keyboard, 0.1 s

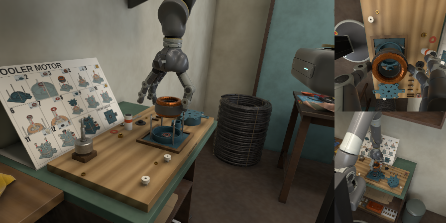R 18 215 704, 0 100 0, -87 0 49, 88, tips 0 -58 176, 30 95 177, 0 53 178, -30 95 177. Camera 379, 2 34 94, 100 -6 0

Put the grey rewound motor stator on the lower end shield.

> f6 x15
